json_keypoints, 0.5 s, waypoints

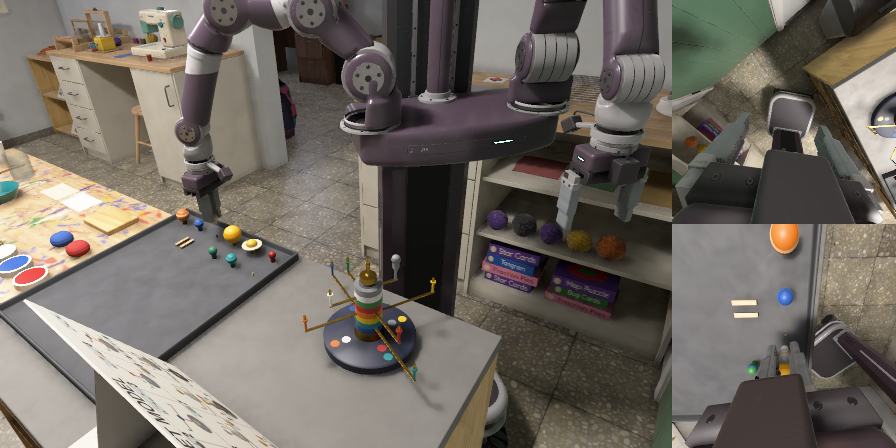R -32 -578 74, 0 0 -100, -82 57 0, 18. L 395 118 218, 0 0 -100, 0 -100 0, 94. Base. Camera 990 -377 621, -85 9 -51, 14 99 -6
{"right": {"points": [-32.1, -577.2, 194.5, -16.8, -588.6, 74.5, -47.9, -566.9, 74.4]}, "left": {"points": [394.9, 118.0, 338.2, 394.8, 61.3, 218.0, 394.8, 175.3, 218.3]}, "base": [0.0, 0.0, 0.000]}

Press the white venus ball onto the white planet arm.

{"right": {"points": [59.3, -527.4, 293.2, 67.4, -533.5, 173.2, 51.0, -522.0, 173.1]}, "left": {"points": [396.0, 118.8, 337.7, 395.9, 61.8, 217.7, 395.9, 175.8, 217.7]}}
